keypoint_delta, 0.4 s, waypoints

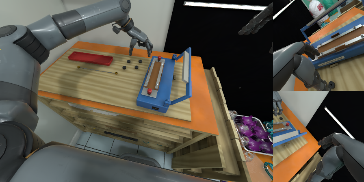R 389 161 330, 0 100 0, -7 0 100, 96, tips 17 -13 122, 29 106 123, 6 107 125, -18 107 121. L 19 336 520, 0 100 0, -100 0 1, 88, tips 16 6 124, 28 -99 125, 6 -99 124, -13 -40 66. Base. Camera 482, 0 80 60, 100 0 0

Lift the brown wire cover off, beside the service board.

R500500500t500500500i500500500m500500500r500500500 L582512400506501529497500467t500500500i500500500m500500500r500500500 B500500500
